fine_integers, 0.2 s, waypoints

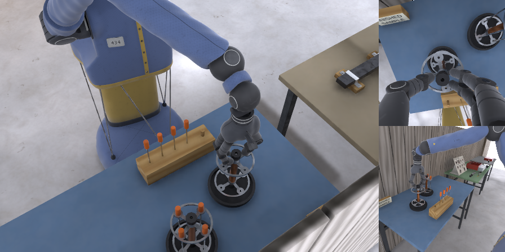R 835 159 217, 0 1 -100, -6 -100 -1, 32, tips 0 -28 177, 15 27 178, -15 27 178. Base. Camera 1383 -193 1214, -56 20 -80, 36 93 -1
83485,15875,21655,-31279,891,54,3224,0,-2796,17688,1517,2681,17796,-1517,2673,17782,0,0,0

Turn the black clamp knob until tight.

83405,15861,21744,-30759,-5906,-21,3231,0,-2776,17684,1517,2621,17786,-1517,2680,17776,-3,3,3
